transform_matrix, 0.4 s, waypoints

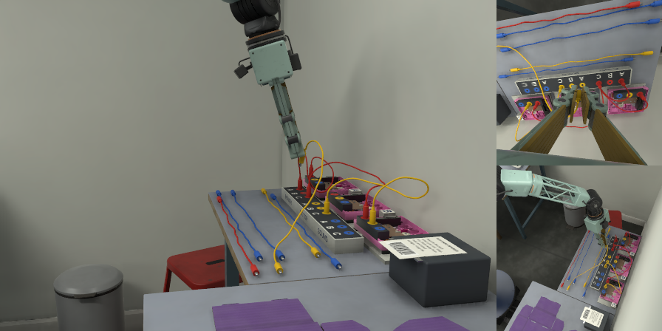R 882 479 168, 27 -7 -96, 27 96 0, 10. Base. Camera 550 -659 385, 19 96 -21, 98 -19 0
matrix: -0.925 0.268 0.269 0.882 0.258 0.963 -0.073 0.479 -0.279 0.002 -0.960 0.168; gripper: 0.010
base: 0.000 0.000 0.000

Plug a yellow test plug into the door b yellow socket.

matrix: -0.871 0.023 0.491 0.954 0.019 1.000 -0.013 0.454 -0.491 -0.002 -0.871 0.135; gripper: 0.000
